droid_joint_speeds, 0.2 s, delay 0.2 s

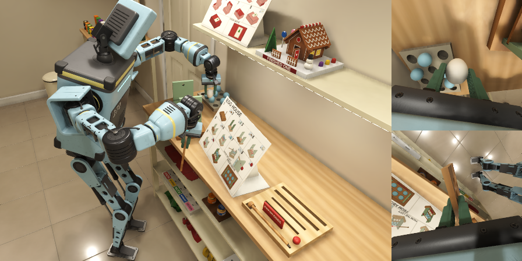R joints 112 46 -88 100 106 -95 -38, 457 -215 217, -14 11 -98, -99 -7 13, 9. L joints 122 56 -116 91 91 -84 -45, 503 416 139, -3 18 -98, -98 -20 -1, 42. Torso joints 481. Base. Camera 630 -1192 999, -11 81 -58, 99 14 1

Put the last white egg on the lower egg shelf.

[0.01, 0.00, 0.00, 0.01, 0.00, 0.00, 0.01, 1.00, 0.14, -0.28, 0.03, 0.36, 0.49, -0.27, 1.15, 0.65, -0.002, 0.000, 0.000, 0.00]
